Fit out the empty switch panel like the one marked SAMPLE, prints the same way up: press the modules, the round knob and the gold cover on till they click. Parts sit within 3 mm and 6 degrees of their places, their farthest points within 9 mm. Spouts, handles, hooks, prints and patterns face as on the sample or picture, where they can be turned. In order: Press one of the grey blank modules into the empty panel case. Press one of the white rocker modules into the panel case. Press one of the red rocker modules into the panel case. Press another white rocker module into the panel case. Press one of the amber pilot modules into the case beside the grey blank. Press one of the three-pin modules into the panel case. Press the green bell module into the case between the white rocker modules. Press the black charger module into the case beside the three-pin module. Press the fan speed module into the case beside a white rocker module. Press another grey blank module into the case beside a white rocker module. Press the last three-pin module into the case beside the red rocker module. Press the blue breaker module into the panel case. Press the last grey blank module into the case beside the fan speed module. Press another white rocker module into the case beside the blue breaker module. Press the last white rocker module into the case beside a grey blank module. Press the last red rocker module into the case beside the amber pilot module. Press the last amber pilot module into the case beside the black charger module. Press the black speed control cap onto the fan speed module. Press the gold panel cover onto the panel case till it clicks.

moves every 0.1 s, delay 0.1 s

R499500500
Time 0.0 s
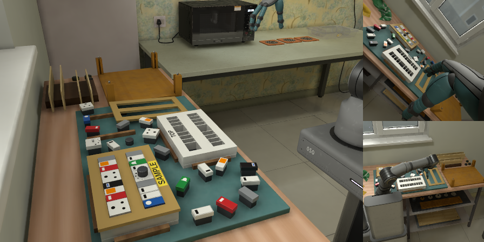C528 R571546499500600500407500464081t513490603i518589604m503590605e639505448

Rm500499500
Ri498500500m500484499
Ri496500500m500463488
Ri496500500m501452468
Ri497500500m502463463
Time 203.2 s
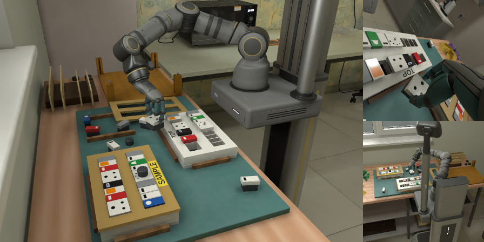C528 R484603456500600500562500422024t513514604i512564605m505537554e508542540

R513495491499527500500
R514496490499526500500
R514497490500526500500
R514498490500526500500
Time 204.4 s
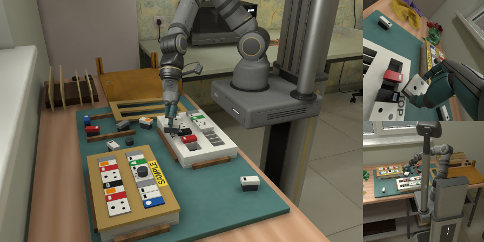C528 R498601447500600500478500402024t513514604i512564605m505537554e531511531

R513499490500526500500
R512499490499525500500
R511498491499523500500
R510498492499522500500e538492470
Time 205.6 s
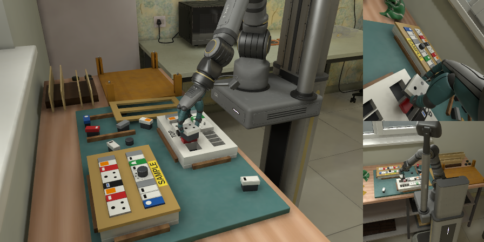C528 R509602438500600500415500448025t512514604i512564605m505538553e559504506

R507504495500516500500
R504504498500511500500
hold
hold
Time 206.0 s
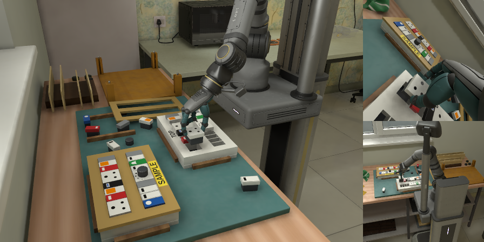C528 R512604436499600500407499464025t512514604i512564605m505538553e559505503

hold
hold
R499502500
R498504501499501500500
R497507501
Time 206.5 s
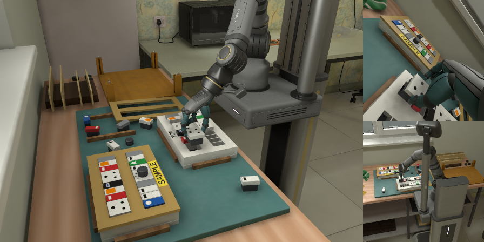C528 R512604436499600500406499465025t512514604i512564605m505538553e559506502

R498509501
R499511501
R499511500
R499510501
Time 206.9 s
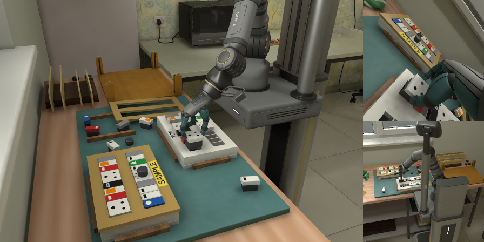C528 R511607436499600499406499466025t512514604i512564605m505538553e559507500

R499508501
R499505501
hold
hold
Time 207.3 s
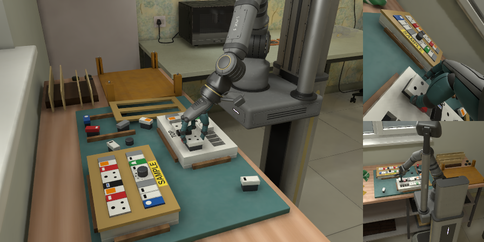C528 R511610436499600499406499466025t512514604i512564605m505538553e559507498

hold
R500502501t502519496i503480495
R500504501t503530491i504470490m500499501
R500506501t503535488i505466487
R499507500i506465487
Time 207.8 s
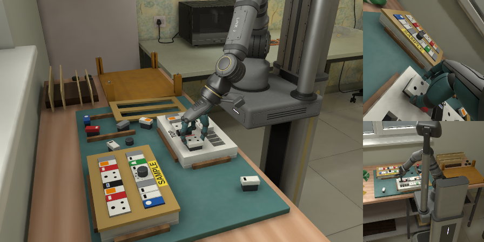C528 R511611436499600499406499466024t513514604i511563605m505538553e559508498

R499508500t503535488m500500499
R499509500i506465486
hold
hold
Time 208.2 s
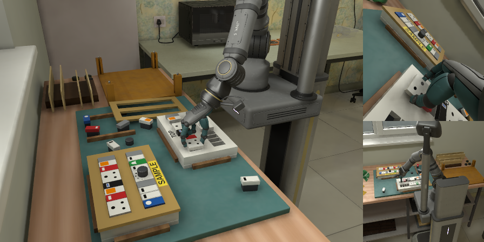C528 R511613436499600499406499466024t512514604i512563605m505537553e558509496

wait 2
R499502501t502519496i502481496
R499501500t501500500i500499500
R499500500t500499500i500501500
Rt500499500i500501500
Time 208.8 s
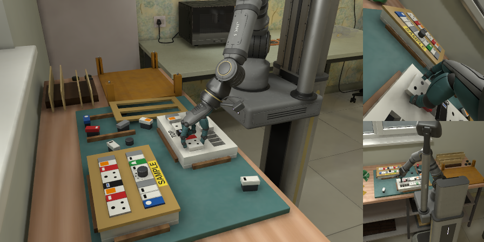C528 R511613436499600499406499466027t512512604i513565606m505537552e558509496

Rt500499500i500502500
R500499501t500498500i500502500
R500496501t500494500i500506500m500499504
R499492501t501496500i500504500m500500505
R499489501t501498500i500501500m500500505
R499488501t500501500m500500505
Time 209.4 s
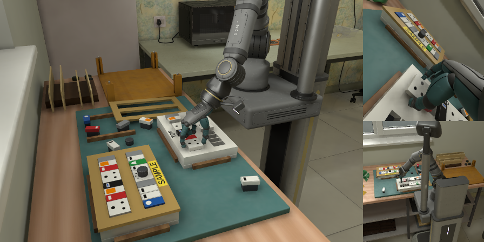C528 R511612436499600499406499466033t513508604i513570606m505537556e558508497

Rm500500505
hold
Rt500501500
Rm500500501
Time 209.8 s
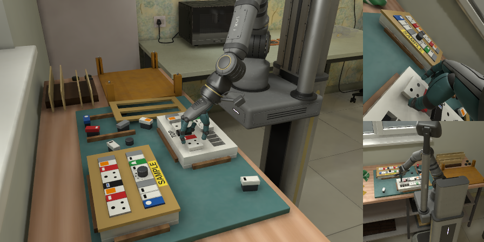C528 R511609436499600499406499466032t513509604i513569606m505537562e559507499

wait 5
R498499501
hold
hold
hold
hold
R501500501t500506500i499495500
R501500501501500499500t500511500i499489500
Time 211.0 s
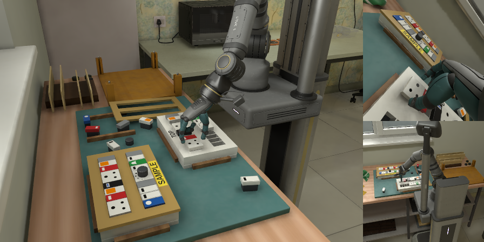C528 R511609436499600499406499466031t513509604i513569606m505537562e559507499

Rt500512500i500488500
R500500501t500505500i500497500
R500502501t500509499i501490498m500500499
R500504501t500501500i500496500m500500501
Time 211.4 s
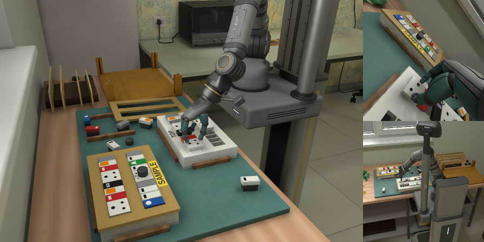C528 R512609436500600500406500466016t513520605i513559606m505537562e558507499

R500508501t500503500
R499512501t501510497i501489497m500500499
R499513501t501515496i502485495m500500497
R499515501t501511497i502490497
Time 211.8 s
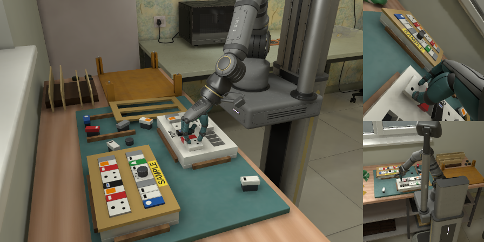C528 R512610436500600499406499466008t513525604i513552605m505537562e558508497

R500514501t501506499i501495499m500500497
R498511500t500500501i499503501m500500497
R498504500t500497502i499505502
R498498500t500496502i499507502m500500497
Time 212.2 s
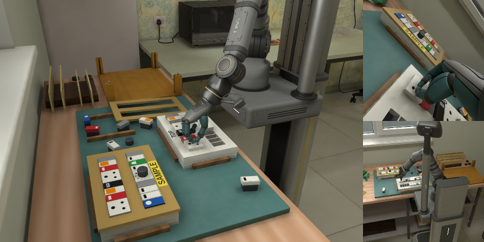C528 R512611436500600499406500466000t513532601i514544602m505537558e558508497

R498497500t500495503i499508503
Rt500495502m500499500
R500498501t500495502i499505502m500500502
Ri499504501m500500503
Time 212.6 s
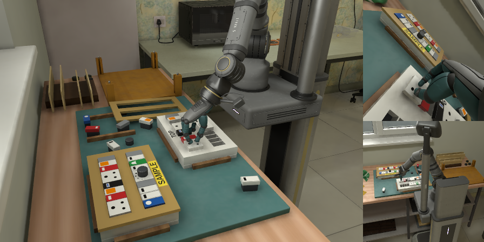C528 R512611436500600500406500466003t513528604i514550604m505536556e558508498

hold
Rm500500502
R499498501t500499500i500502500
R499495501t500496500i500504500m500500502
R495492503t500494500i500506500m500500502
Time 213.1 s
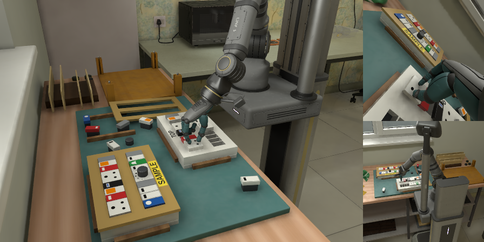C528 R512610436500600500406500466007t513525604i513554605m505537559e558507498

R488490506t500493500i500506500
R476491513m500500502
R461493521
R448496529
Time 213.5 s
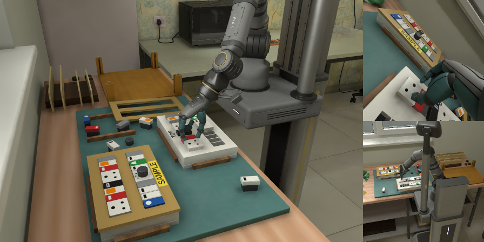C528 R508607438500600500406500466017t513519604i513560605m505536562e557506501

R441497534
R437498536
R436499537
R436500536500501500500
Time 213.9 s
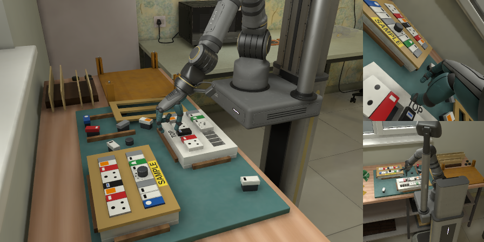C528 R489607448500600500406500466018t513518604i513560605m505537562e550507503

R436500536
R436499536
R436499536
R436499537
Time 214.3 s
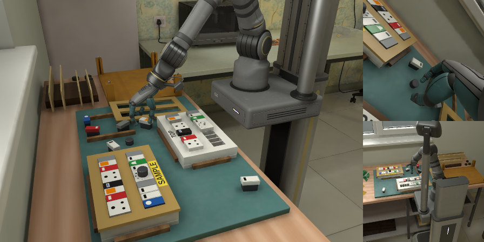C528 R469607459501600500406501467018t513518604i513560605m505537562e539510507

R436499537
R436499537500501501500
R436499537
R437500537
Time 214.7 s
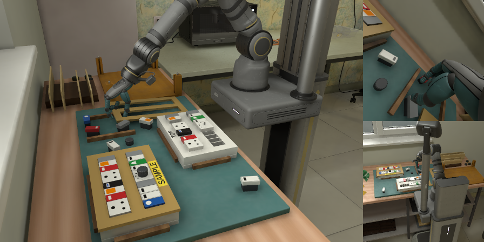C528 R448607470500600500406500467018t513518604i513560605m505537562e526516515

R438501536
R445504532
R455507526
R469509519
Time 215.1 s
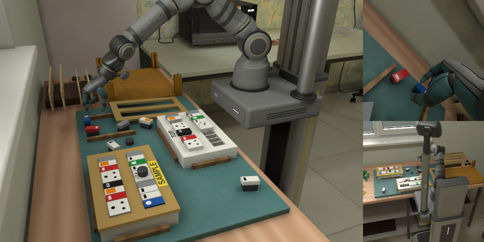C528 R429607481500600500405500467018t513518604i513560605m505537562e515526523

R482508511
R492506505
hold
hold
